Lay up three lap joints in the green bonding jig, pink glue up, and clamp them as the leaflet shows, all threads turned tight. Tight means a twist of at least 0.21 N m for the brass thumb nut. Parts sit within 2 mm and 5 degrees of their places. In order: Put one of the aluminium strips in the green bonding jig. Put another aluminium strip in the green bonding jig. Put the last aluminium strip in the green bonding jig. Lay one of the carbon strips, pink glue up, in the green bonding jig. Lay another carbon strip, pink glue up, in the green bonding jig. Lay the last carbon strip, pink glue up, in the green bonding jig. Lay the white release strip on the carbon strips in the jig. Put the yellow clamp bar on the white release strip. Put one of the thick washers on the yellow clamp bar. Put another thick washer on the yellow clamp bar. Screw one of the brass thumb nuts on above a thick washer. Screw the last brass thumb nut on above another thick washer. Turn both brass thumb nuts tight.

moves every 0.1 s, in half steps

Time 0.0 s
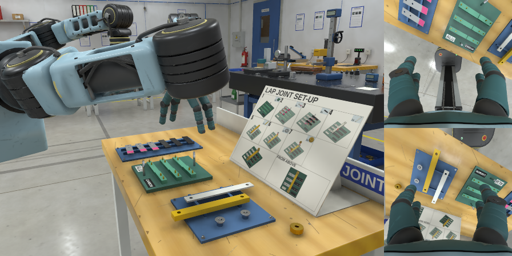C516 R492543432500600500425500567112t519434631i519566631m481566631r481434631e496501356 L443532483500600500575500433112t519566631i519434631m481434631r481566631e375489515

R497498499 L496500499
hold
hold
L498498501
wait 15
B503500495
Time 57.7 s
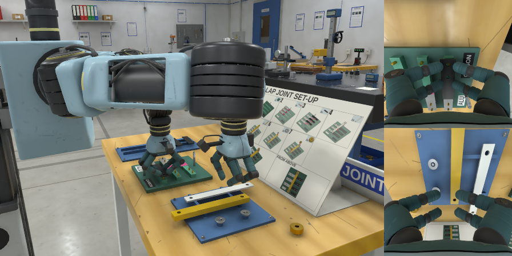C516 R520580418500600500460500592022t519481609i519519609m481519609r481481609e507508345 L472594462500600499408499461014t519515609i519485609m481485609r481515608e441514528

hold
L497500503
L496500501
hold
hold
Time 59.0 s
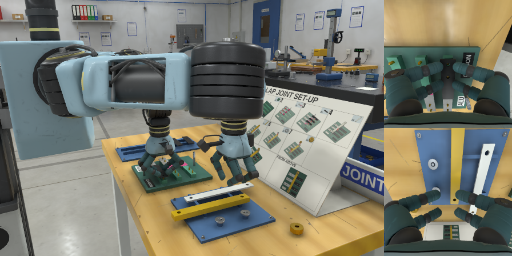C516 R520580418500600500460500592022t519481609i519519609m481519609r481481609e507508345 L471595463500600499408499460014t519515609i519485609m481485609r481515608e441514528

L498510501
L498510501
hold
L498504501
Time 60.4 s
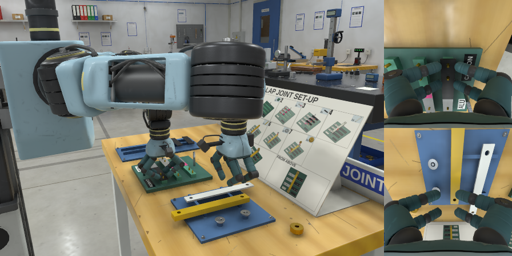C516 R520580418500600500460500592022t519481609i519519609m481519609r481481609e507508345 L471596463500600499408499461019t519518609i519482609m481483609r481518608e441515528

L496484501
L498470507502496499500
L499458536502470499500
L500458573502436499500
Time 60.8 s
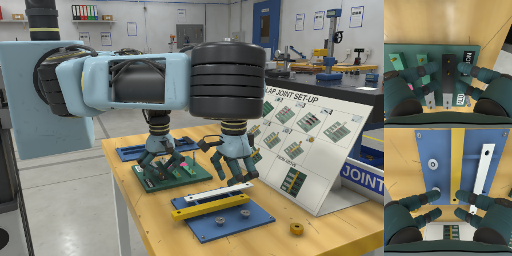C516 R520580418500600500460500592022t519481609i519519609m481519609r481481609e507508345 L472592464500600500410500456028t519522609i519478609m481478609r481522609e439513529

L502470613500402500500
L503484633500382500500
L502496638500370500500e411496556
L502500632502366499500e418496545
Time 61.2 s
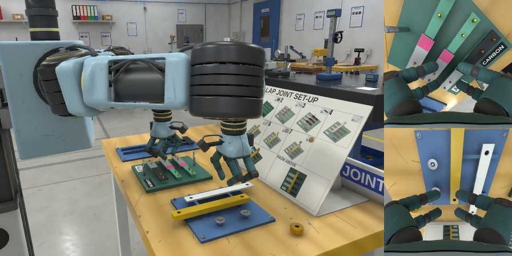C516 R520580418500600500460500592022t519481609i519519609m481519609r481481609e507508345 L472588486500600499456499410029t519522609i519478609m481478609r481522609e424511541

L502500625503366501500e429496533
L503500623503366501500
L503500621503366501500
L503500621502366499500
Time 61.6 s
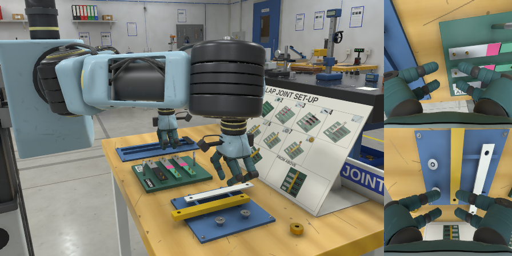C516 R520580418500600500460500592022t519481609i519519609m481519609r481481609e507508345 L474589508500600499537500407029t519522609i519478609m481478609r481522609e411511547

L503500621502368499500
L503498623502368499500
L503498627503366501500e471500507
L503500633503368501500e482498504
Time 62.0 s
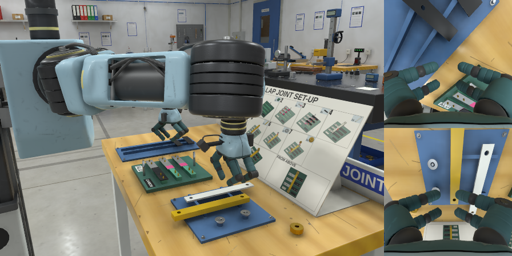C516 R520580418500600500460500592022t519481609i519519609m481519609r481481609e507508345 L474588530500600499593500464029t519522609i519478609m481478609r481522609e403512549

L504504637503376501500e490500501
L504510633502390499500e502506499
L501526596502422499500
L500538554502454499500
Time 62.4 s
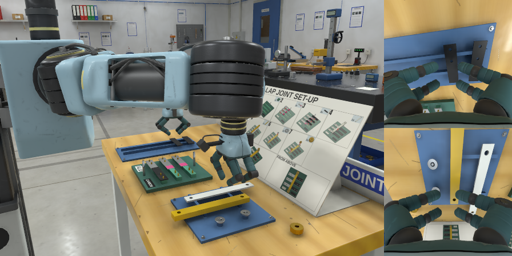C516 R520580418500600500460500592022t519481609i519519609m481519609r481481609e507508345 L475590553500600499595501532029t519522609i519478609m481478609r481522609e402513549

L500536519
L499522504
L499508498502500499500
L499502498
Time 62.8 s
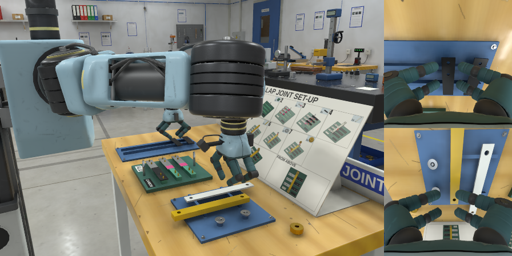C516 R520580418500600500460500592022t519481609i519519609m481519609r481481609e507508345 L475595556500600499592501540029t519522609i519478609m481478609r481522609e403515549

hold
hold
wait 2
L499498496
hold
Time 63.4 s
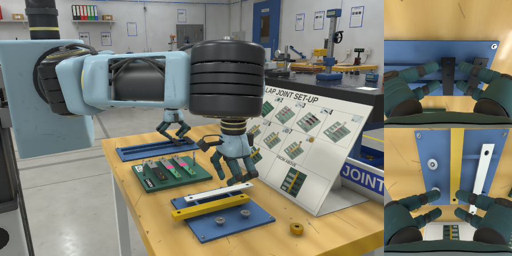C516 R520580418500600500460500592022t519481609i519519609m481519609r481481609e507508345 L476596555500600500592500540029t519522609i519478609m481478609r481522609e404515549

hold
hold
L499504498
L499510498502500499500
L499514498
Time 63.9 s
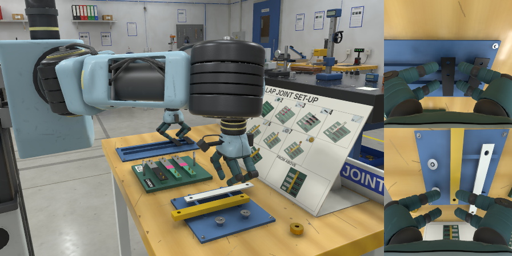C516 R520580418500600500460500592022t519481609i519519609m481519609r481481609e507508345 L476596555500600500592500539029t519522609i519478609m481478609r481522609e404515549

L499514498t500494500i500506500m500506500r500495500
L499510498t500496500i500503500m500503500r500497500
L499506498t500498499i500504499m500504499r500496499
Lt500495500i500505500m500505500r500496500
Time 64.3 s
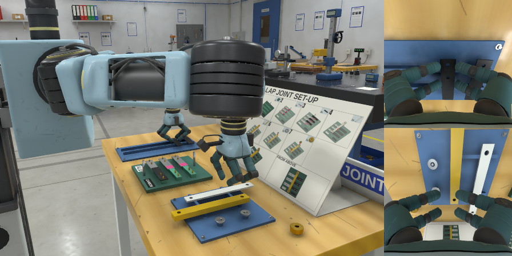C516 R520580418500600500460500592022t519481609i519519609m481519609r481481609e507508345 L476599555500600500592500539021t519518608i519482608m481482609r481518608e404516549

L498500501r500496501
L498500501i500504501m500504501r500496501
Lt500499500i500502500m500502500r500498500
Lt500498498i500504497m500503498r500497498
Lt500497497i500506496m500505496r500495496
hold
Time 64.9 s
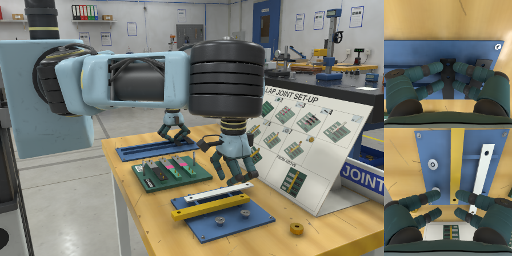C516 R520580418500600500460500592022t519481609i519519609m481519609r481481609e507508345 L476598555500600500592500540014t519515609i519485609m481485608r481516608e405516548

Lt500496498m500506497r500494497
hold
L497500499
L497488499
L498472494500504500500
L500452468500528500500
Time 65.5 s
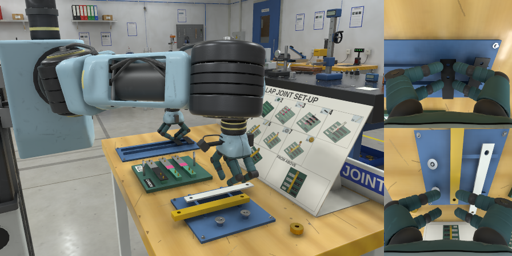C516 R520580418500600500460500592022t519481609i519519609m481519609r481481609e507508345 L476597555500600500592500539014t519515609i519485609m481485609r481515609e404515549

L504444434500560500500
L508458399500594500500
L509478377500616500500e522488497
L510492373498628501500e532492494
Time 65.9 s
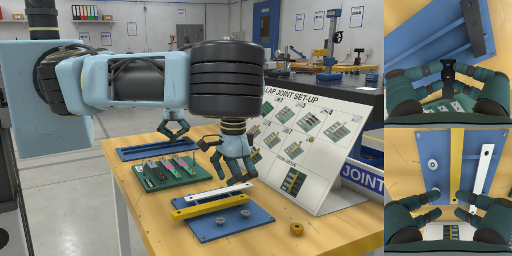C516 R520580418500600500460500592022t519481609i519519609m481519609r481481609e507508345 L477589537501600501598500482014t519515609i519485609m481485609r481515609e404512549

L509498376498632501500e539494492
L509500382498634501500e544498488
L507500384498632501500e548498487
L506498387498632501500
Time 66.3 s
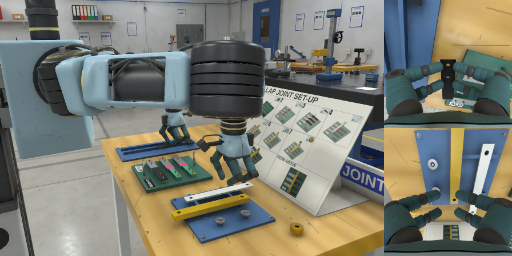C516 R520580418500600500460500592022t519481609i519519609m481519609r481481609e507508345 L479589519500600501562500421014t519515609i519485609m481485609r481515609e411511547

L507498389498632501500
L509498388498632501500
L508500386498632501500
L509500382498632501500e572500462
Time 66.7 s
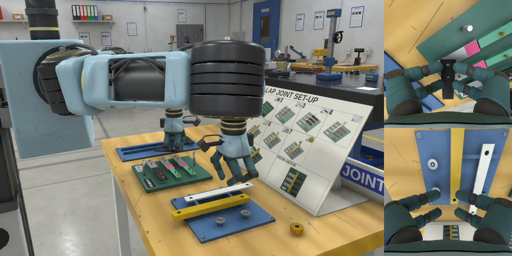C516 R520580418500600500460500592022t519481609i519519609m481519609r481481609e507508345 L481589496500600500475500403014t519515609i519485609m481485609r481515609e422512542

L509500377497630499500e577498452
L509498371497624499500
L508500374497614499500
L506510400500586500500
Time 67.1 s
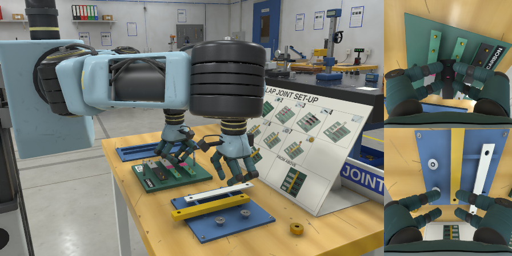C516 R520580418500600500460500592022t519481609i519519609m481519609r481481609e507508345 L482589476500600500420500440014t519515609i519485609m481485609r481515609e436512533

L502520434500556500500
L500522468
L498516488497510499500
L497510499
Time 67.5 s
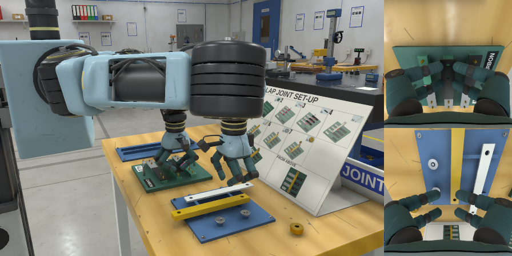C516 R520580418500600500460500592022t519481609i519519609m481519609r481481609e507508345 L483593467500600500408500461014t519515609i519485609m481485609r481515609e441514527

L498506501
hold
hold
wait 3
L497500503
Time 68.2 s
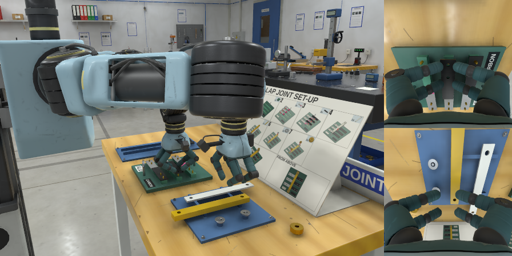C516 R520580418500600500460500592022t519481609i519519609m481519609r481481609e507508345 L483593467500600500408500462014t519515609i519485609m481485609r481515609e441514527

hold
L497500503
hold
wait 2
L496498499
